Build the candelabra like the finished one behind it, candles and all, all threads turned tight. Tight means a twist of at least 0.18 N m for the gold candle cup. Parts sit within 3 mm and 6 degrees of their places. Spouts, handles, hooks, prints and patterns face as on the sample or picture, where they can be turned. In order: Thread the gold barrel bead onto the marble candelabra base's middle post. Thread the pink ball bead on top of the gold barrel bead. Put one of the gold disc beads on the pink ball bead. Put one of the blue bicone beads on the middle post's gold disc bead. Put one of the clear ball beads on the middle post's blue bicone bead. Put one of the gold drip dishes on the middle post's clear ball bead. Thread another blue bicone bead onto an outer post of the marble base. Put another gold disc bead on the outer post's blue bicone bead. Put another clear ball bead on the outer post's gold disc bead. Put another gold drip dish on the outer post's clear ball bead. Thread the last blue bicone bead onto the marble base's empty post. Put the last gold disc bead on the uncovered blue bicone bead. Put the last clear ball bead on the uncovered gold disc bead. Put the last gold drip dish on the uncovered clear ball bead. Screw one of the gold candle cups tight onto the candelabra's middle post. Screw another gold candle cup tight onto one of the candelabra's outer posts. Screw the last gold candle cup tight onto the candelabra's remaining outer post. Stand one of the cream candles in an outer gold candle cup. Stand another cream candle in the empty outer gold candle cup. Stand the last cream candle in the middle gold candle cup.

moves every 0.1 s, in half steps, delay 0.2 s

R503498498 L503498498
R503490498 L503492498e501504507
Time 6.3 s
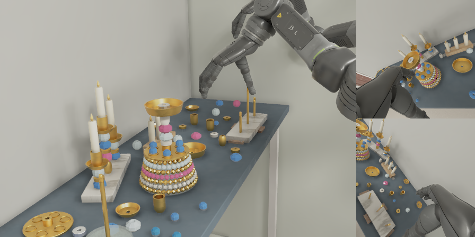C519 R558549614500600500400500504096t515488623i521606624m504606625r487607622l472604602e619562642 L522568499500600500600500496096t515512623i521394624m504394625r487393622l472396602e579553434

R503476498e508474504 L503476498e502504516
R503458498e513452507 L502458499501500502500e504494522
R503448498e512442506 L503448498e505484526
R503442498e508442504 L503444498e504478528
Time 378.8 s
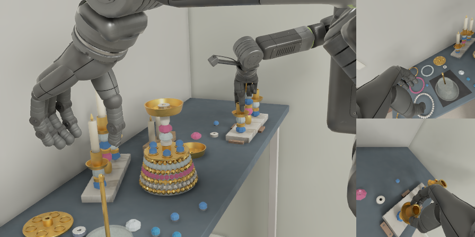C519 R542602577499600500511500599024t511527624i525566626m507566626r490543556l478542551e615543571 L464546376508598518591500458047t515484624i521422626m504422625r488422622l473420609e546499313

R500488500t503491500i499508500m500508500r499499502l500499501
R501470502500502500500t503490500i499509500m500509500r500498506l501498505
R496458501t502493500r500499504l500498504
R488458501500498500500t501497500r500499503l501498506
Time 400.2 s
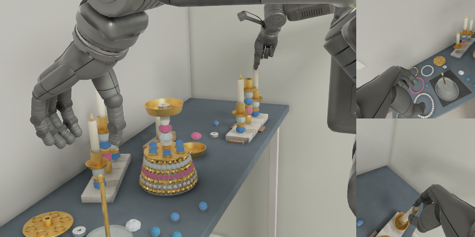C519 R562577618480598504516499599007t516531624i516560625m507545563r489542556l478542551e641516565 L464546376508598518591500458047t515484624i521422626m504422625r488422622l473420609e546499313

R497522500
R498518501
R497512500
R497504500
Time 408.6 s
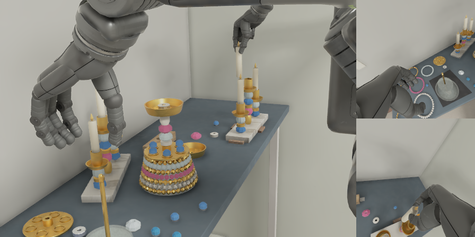C519 R546557596481598493466500594006t515532624i515561625m506545562r490542557l478542551e641517565 L464546376508598518591500458047t515484624i521422626m504422625r488422622l473420609e546499313

hold
hold
hold
hold
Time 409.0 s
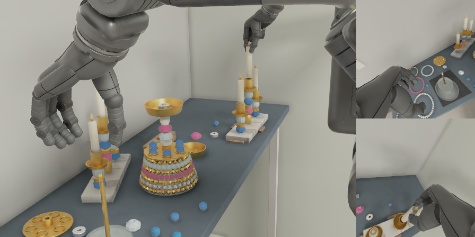C519 R552558598481598494467500594006t515532624i515561625m506545562r490542557l478542551e647512561 L464546376508598518591500458047t515484624i521422626m504422625r488422622l473420609e546499313

hold
R497500500
R494500499
hold
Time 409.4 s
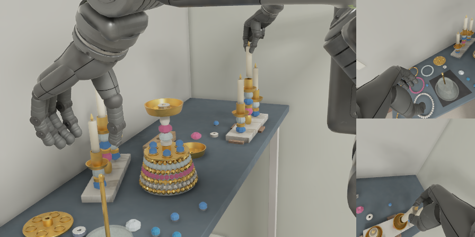C519 R552558598481598494467500594006t515532624i515561625m506545562r490542557l478542551e647512561 L464546376508598518591500458047t515484624i521422626m504422625r488422622l473420609e546499313

hold
hold
hold
R499504498501500502500
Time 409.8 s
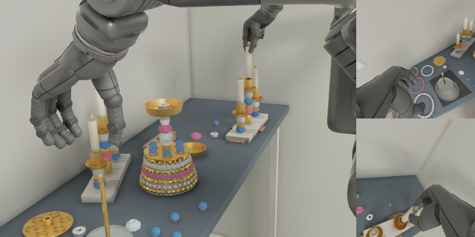C519 R552558598481598494467500594006t515532624i515561625m506545562r490542557l478542551e647512561 L464546376508598518591500458047t515484624i521422626m504422625r488422622l473420609e546499313

R498508497
R496510498501500502500
R497508500
R497508500
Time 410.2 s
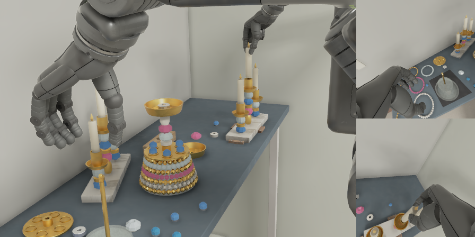C519 R552559597480598494467499594006t515532624i515561625m506545562r490542557l478542551e647511561 L464546376508598518591500458047t515484624i521422626m504422625r488422622l473420609e546499313

R498508501
hold
hold
hold
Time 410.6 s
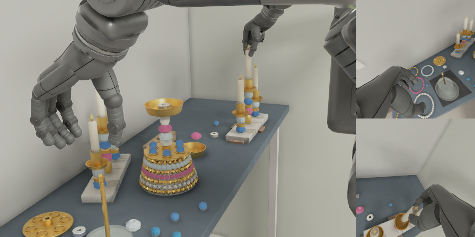C519 R552561597480598495467499594006t515532624i515561625m506545562r490542557l478542551e647511561 L464546376508598518591500458047t515484624i521422626m504422625r488422622l473420609e546499313

R497508500
R497518500
R497522500
R498520501
hold
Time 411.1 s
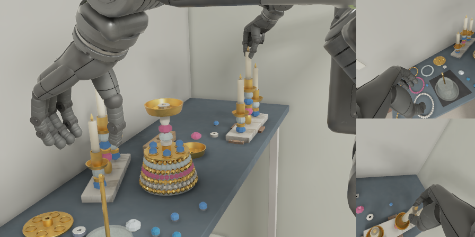C519 R552563597480598495467499594006t515532624i515561625m506545562r490542557l478542551e647511561 L464546376508598518591500458047t515484624i521422626m504422625r488422622l473420609e546499313

hold
hold
R497500500t501509497i502490497
R497500500500502500500t500501500i500499500
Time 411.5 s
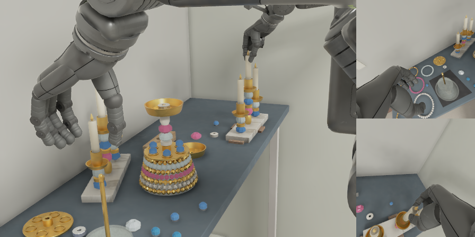C519 R552566597480598495467499594006t515532624i515561625m506545562r490542557l478542551e647511561 L464546376508598518591500458047t515484624i521422626m504422625r488422622l473420609e546499313

Rt500499500i500501500
R498496501t500499500i499502500
R498476501499500498500t500498500i500502500
R497454502496498498500t500498500i500502500
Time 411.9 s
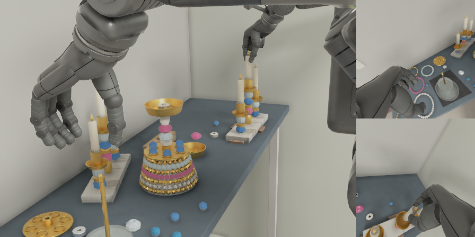C519 R552566597480598495468498595009t515530624i515563625m506545562r490542557l478542551e647512561 L464546376508598518591500458047t515484624i521422626m504422625r488422622l473420609e546499313

R498446501t500492500i500508500m500499504r500500502l501498502
R504448499t500487500i500513500r501497504l500499503
R528446491t500487500i500512500m500499509r500498506l500499503
R550442479r500499504
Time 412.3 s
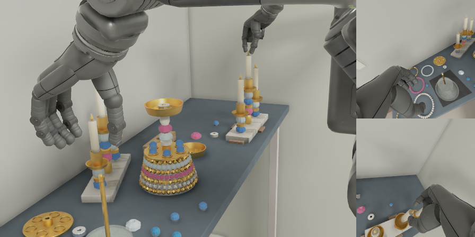C519 R552557597481598493467500594016t515525624i515569626m506544565r490542558l478541553e647512561 L464546376508598518591500458047t515484624i521422626m504422625r488422622l473420609e546499313

R571450468i500503500m500500506r500499503l501498503
R576466461r500500502l501498503
R565480467r500500502l501499503
R544488476m500500501r500500502
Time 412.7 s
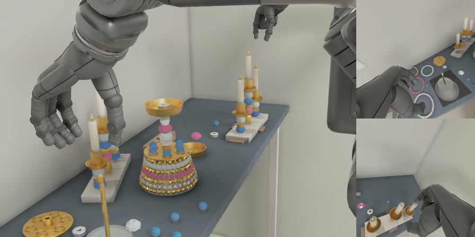C519 R564547592481598493467500594031t515515624i515579626m506543573r490539563l479539556e655505553 L464546376508598518591500458047t515484624i521422626m504422625r488422622l473420609e546499313

R521496488r500500502
Rr500501501l500500501
R497500502
hold
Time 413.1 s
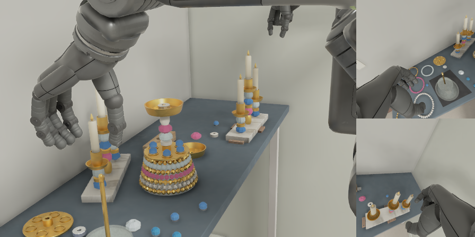C519 R572545588480598493467500594032t515514624i515579626m506543574r490540566l479539558e664500542 L464546376508598518591500458047t515484624i521422626m504422625r488422622l473420609e546499313

hold
hold
hold
hold
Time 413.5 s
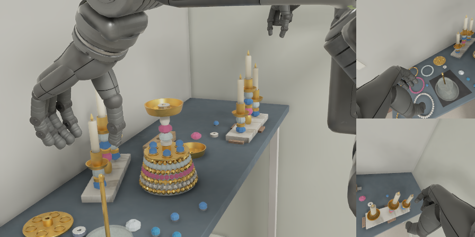C519 R572545588481598493467500594032t515514624i515579626m506543574r490540566l479539559e664500542 L464546376508598518591500458047t515484624i521422626m504422625r488422622l473420609e546499313

hold
hold
hold
hold
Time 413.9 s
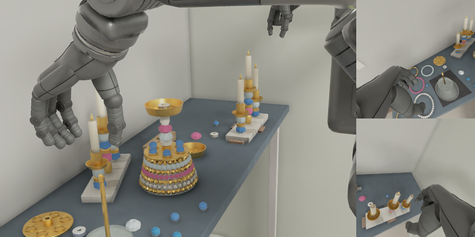C519 R572545588481598493467500594032t515514624i515579626m506543574r490540566l479539559e664500542 L464546376508598518591500458047t515484624i521422626m504422625r488422622l473420609e546499313

hold
hold
hold
hold
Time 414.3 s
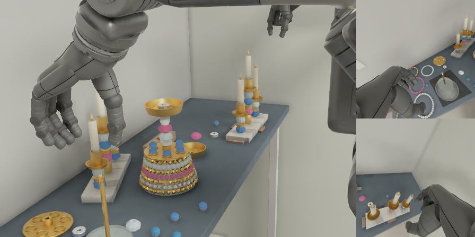C519 R572545588481598493467500594032t515514624i515579626m506543574r490540566l479539559e664500542 L464546376508598518591500458047t515484624i521422626m504422625r488422622l473420609e546499313

done
